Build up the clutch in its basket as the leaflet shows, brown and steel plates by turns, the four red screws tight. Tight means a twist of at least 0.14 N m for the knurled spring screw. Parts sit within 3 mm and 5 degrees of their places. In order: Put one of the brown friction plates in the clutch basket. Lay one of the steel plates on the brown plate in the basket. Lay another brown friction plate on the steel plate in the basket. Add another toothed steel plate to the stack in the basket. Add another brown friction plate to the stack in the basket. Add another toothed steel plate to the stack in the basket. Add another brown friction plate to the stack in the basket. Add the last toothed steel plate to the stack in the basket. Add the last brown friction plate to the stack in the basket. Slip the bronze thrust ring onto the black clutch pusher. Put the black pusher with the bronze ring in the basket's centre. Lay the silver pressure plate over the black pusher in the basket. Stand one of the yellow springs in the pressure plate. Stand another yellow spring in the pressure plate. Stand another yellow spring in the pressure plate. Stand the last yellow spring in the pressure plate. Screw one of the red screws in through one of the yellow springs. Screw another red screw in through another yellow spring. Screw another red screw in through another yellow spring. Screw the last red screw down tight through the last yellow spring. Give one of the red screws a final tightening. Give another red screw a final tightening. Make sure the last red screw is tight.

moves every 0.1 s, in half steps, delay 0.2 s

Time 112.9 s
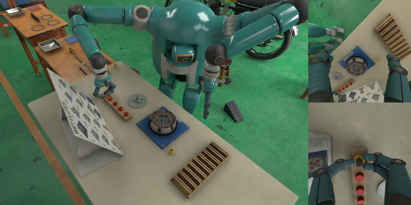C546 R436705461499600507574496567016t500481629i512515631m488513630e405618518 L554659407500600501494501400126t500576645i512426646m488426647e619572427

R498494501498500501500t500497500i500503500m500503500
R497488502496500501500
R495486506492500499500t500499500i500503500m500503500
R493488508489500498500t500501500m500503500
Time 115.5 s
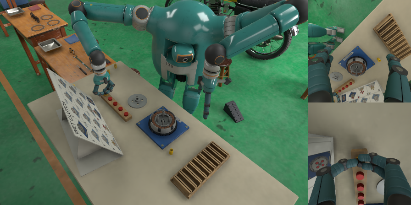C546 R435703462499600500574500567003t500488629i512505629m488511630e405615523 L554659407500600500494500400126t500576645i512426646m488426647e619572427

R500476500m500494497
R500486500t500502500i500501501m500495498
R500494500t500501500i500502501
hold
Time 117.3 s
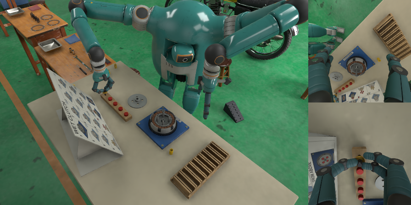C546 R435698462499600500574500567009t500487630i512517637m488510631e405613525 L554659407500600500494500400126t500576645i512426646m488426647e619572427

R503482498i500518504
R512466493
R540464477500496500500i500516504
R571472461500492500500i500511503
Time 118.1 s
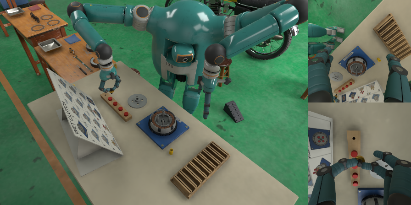C546 R448690455499600500571500571021t500487630i512542644m488510631e406615514 L554659407500600500494500400126t500576645i512426646m488426647e619572427

R594476449499492498500
R593478447502492499500
R592478446500490500500e553504400
R590480443499490498500e560500407
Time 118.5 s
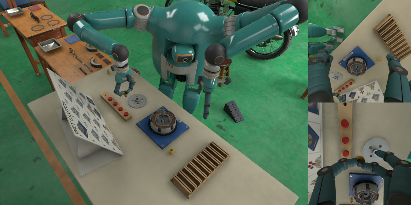C546 R468685445500600500566500575024t500487630i512547646m488510631e411620492 L554659407500600500494500400126t500576645i512426646m488426647e619572427

R586482438499490498500e567500412
R583486435500490500500
R581486431500490500500
R577488429499492498500
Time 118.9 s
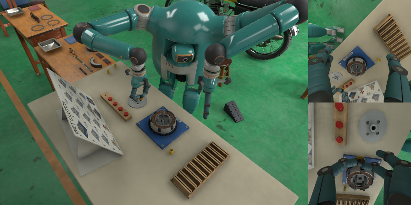C546 R488681433500600500560500580024t500487630i512547646m488510631e424621472 L554659407500600500494500400126t500576645i512426646m488426647e619572428

R575488431497492500500
R568492437497492500500
R548502454497492500500
R527512472
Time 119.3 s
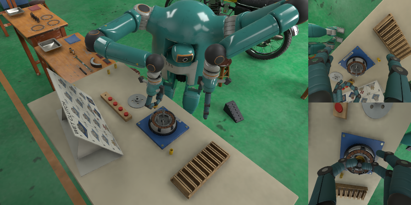C546 R505678418500600501555499584024t500487630i512547646m488510631e441621457 L554659406500600500494500400126t500576645i512426646m488426647e619572427

R512510489500498500500
hold
hold
hold
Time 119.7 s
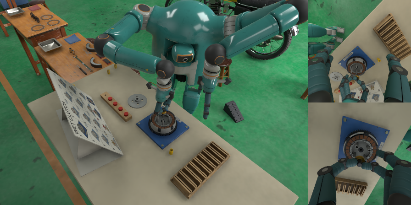C546 R512679411500600501552500586024t500487630i512547646m488510631e450622452 L554659406500600500494500400126t500576645i512426646m488426647e619572427

hold
Ri500510501
Ri500508502
Ri500508501
Ri500507501
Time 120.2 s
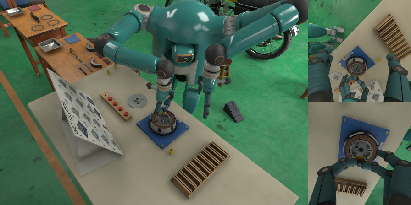C546 R512679411500600500551500586026t500487630i512551646m488510631e449622452 L554659407500600500494500400126t500576645i512426646m488426647e619572427

Ri500507501
Ri500507500
Ri500508500
hold
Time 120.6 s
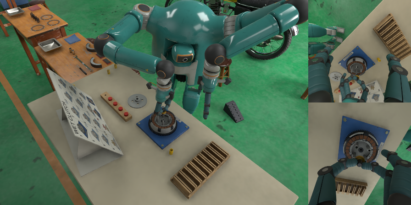C546 R512679411500600500551500586031t500487630i512561648m488510631e449622452 L554659407500600500494500400126t500576645i512426646m488426647e619572427

hold
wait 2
Ri500508498
hold
Ri500508498
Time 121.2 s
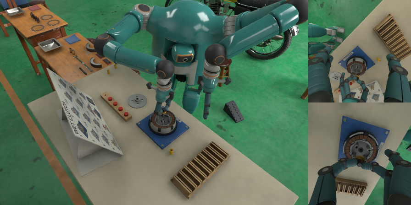C546 R512679411500600500551500586035t500487630i512568648m488510631e449622452 L554659407500600500494500400126t500576645i512426646m488426647e619572427

hold
hold
hold
hold
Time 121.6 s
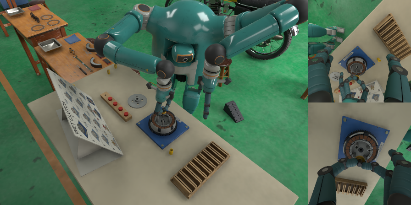C546 R512679411500600500551500586039t500487630i512576646m488510631e449622452 L554659407500600500494500400126t500576645i512426646m488426647e619572427

hold
hold
R501518504500500497500
R503536508501500494500
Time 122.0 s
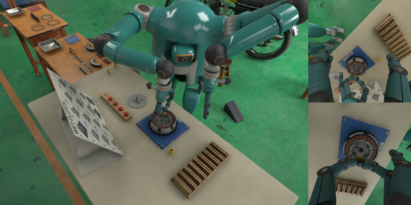C546 R512679411500600500551500586039t500487630i512577645m488510631e449622452 L554659407500600500494500400126t500576645i512426646m488426647e619572427

R503550508e492526503
R502554503e498524501
R501548502
R500536500
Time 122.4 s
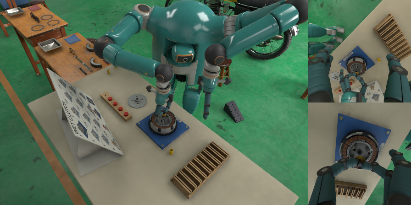C546 R512686412502600501551498586039t500487630i512577645m488510631e448626452 L554659407500600500494500400126t500576645i512426646m488426647e619572427

R500528500
R500524500
R500512500499500498500
hold
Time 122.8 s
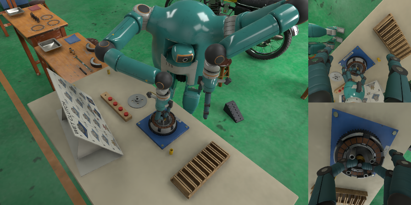C546 R512694412502600501551498586039t500487630i512577645m488510631e449631452 L554659407500600500494500400126t500576645i512426646m488426647e619572427

hold
Rt500501499m500498499
R500498500t500500499m500499500
Rt500498500m500502500
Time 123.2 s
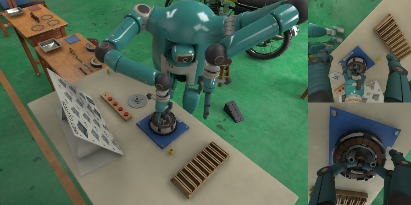C546 R513696412503600500551498586039t500487630i512577645m488510631e448632453 L554659407500600500494500400126t500576645i512426646m488426647e619572427

R500496500t500497500m500503500
R500494500t500496500m500505499
R500490500t500488500i500499500m500512499
R500484500t500482505i500498501m500526509
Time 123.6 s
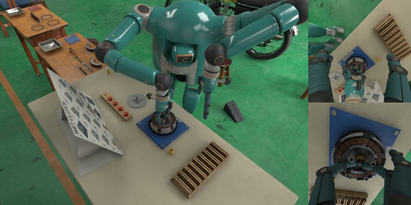C546 R513695412503600500551498586041t500486630i512577645m488512632e448632453 L554659407500600500494500400126t500576645i512426646m488426647e619572427

R500474500t500473514m500537516
R500458500t500464515m500536514
R500444500t500463510i500499501m500534507
R500432500t500469503m500526501
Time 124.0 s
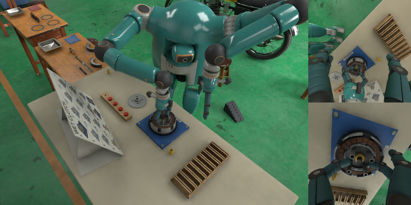C546 R512692412503600500551498586070t500468636i512575646m488535640e448630453 L554659407500600500494500400126t500576645i512426646m488426647e619572427

R500428497t500482500
R500436497i500499500
R500454500t500497500e503468500
R500476500
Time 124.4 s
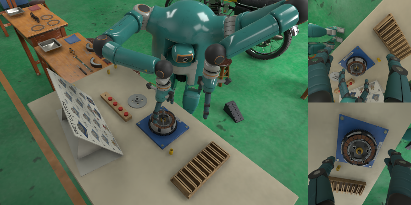C546 R513678412503600500551498586126t500428646i512575647m488572647e448623452 L554659407500600500494500400126t500576645i512426646m488426647e619572427

R500492500
hold
hold
B500500499
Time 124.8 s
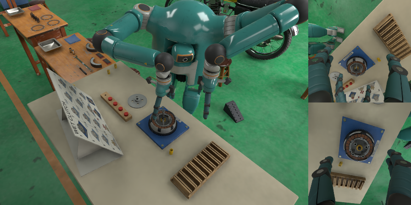C546 R513672412503600500551498586126t500425646i512574647m488574647e448618453 L554659407500600500494501400126t500576645i512426646m488426647e619572427

B499502493
B498505480
B497508465
B495511452
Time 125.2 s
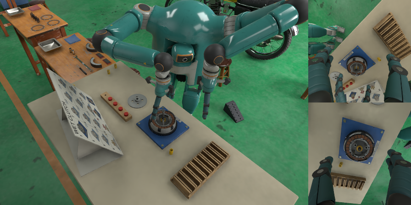C546 R511672413503600500553498585126t500425646i512574647m488574647e448618453 L553659406500600500492500400126t500576645i512426646m488426647e618572427

B494513441
B494515433
B493516428
B493517426
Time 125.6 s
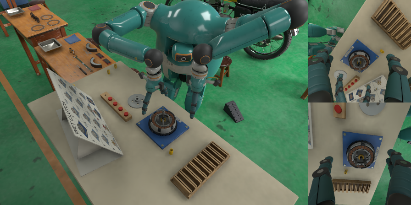C546 R501672420503600500565498576126t500425646i512574647m488574647e445618467 L541659407500600500477501403126t500576645i512426646m488426647e610572418

B493517427
B494516431
B494514438
B495511448
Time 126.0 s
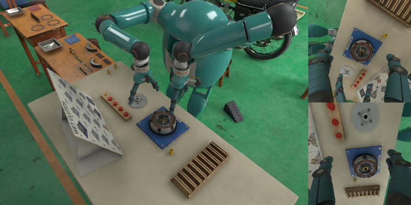C546 R489672432503600499580498560126t500425646i512574647m488574647e444618490 L525659411501600500457501410126t500576645i512426646m488426647e595572407

B496509460
B498506474
B499503489
hold
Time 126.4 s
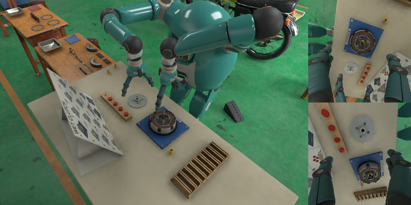C546 R482672441503600499588498548126t500425646i512574647m488574647e447618507 L515659415501600500444501417126t500576645i512426646m488426647e582572401

hold
hold
hold
hold
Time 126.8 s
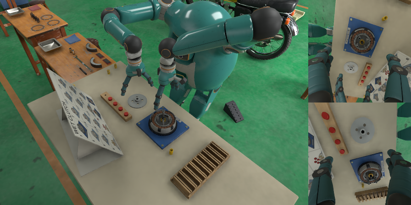C546 R482672442503600499588498547126t500425646i512574647m488574647e447619509 L515659415500600500443500418126t500576645i512426646m488426647e581572400

R498514511500514500500
R496528525501532502500
R493546540501552502500
R490558550501568502500
R491566554501574502500
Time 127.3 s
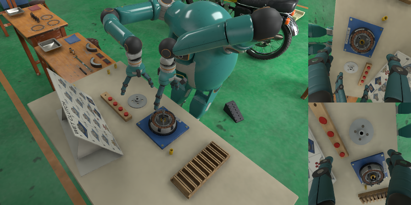C546 R482675444502600499593498537126t500425646i512574647m488574647e446620511 L515659415500600500443500418126t500576645i512426646m488426647e581572400

R491562552502570503500
R495550536503556500500
R499538518503538500500e497514512
R499522506500520500500e500504503
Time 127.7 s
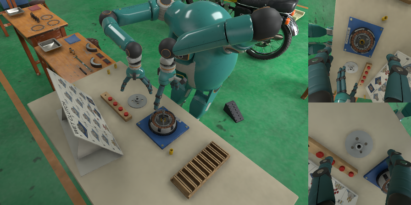C546 R480688455500600499599500487126t500425646i512574647m488574647e442627520 L515659415500600500443501418126t500576645i512426646m488426647e581572400

R500506500
hold
hold
hold
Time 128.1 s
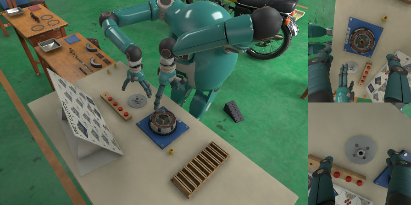C546 R479693457500600500595500469126t500425646i512574647m488574647e441629521 L515659415500600500443501418126t500576645i512426646m488426647e581572400

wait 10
Rt500498498m500496500
Rt500508502m500482505
Rt500520507m500477506
Rt500523507m500477505
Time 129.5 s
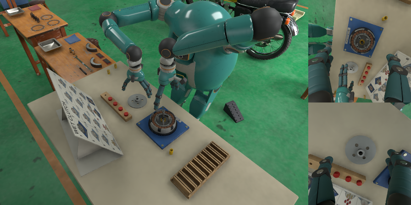C546 R479693457500600500595500469126t500425645i512574647m488571647e441629521 L515659415500600500443500418126t500576645i512426646m488426647e581572400

Rt500518504m500477502
Rt500509501m500483500
Rt500507500m500486499
Rt500507500m500489498
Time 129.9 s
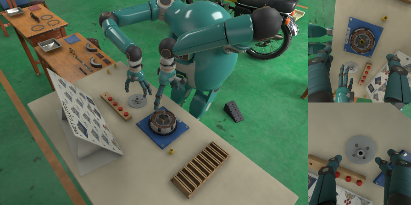C546 R479693457500600500595500469094t500448652i512574647m488544652e441629521 L515659415500600500443500418126t500576645i512426646m488426647e581572400

Rt500508499m500491498
Rt500508499m500492497
Rt500509498m500493497
Rt500510498m500494497
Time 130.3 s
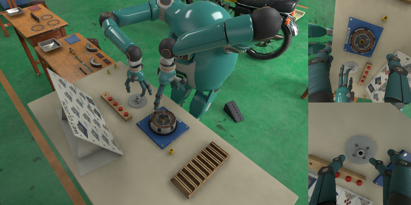C546 R479693457500600500595500469079t500456652i512574647m488531650e441629521 L515659415500600500443500418126t500576645i512426646m488426647e581572400

R500502500t500504499
R502510499501502502500t500504499m500497499
R502520499t500504498
R502526499500502500500
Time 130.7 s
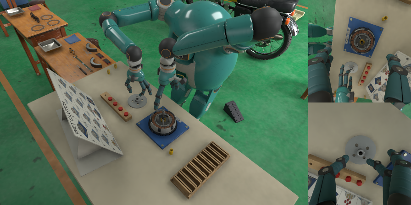C546 R479693457500600500595500469067t500465650i512574647m488524647e441629521 L515659415500600500443500418126t500576645i512426646m488426647e581572400

R502528499500502500500t500504498
R503526500500502500500t500505498
R504522499500502500500t500505498
R502520499500502500500t500504498
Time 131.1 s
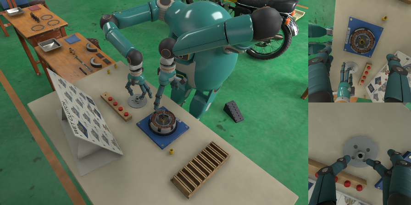C546 R480699457500600500595500468061t500470648i512574647m488523647e442632520 L515659415500600500443500418126t500576645i512426646m488426647e581572400

R502520499
R500518500
R500514500
R500508500
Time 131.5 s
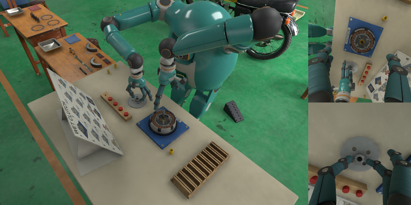C546 R480703457500600500594500467057t500474645i512574647m488523647e442634520 L515659415500600500443500418126t500576645i512426646m488426647e581572400

hold
hold
Rt500507501m500494500
Rt500511498m500491497
Rt500512497m500491497
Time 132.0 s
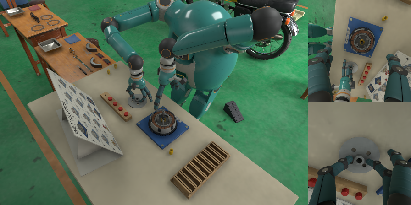C546 R480705457500600500594500467057t500474645i512574647m488523647e443636520 L515659415500600500443500418126t500576645i512426646m488426647e581572400

Rt500513495m500491497
Rt500514494m500491497
Rt500514494
Rt500514493
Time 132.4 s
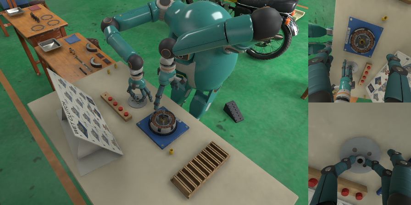C546 R480705457500600500594500467045t500483644i512574647m488518646e443636520 L515659415500600500443500418126t500576645i512426646m488426647e581572400

hold
Rt500513494
hold
hold
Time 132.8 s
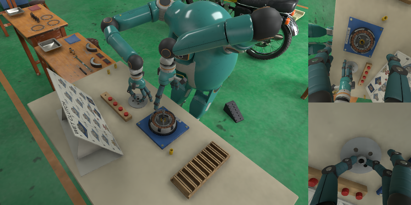C546 R480705457500600500594500467044t500486643i512574647m488520646e443635520 L515659415500600500443500418126t500576645i512426646m488426647e581572400

R500498500
R500492500
R500478500
R499464498
R499458498
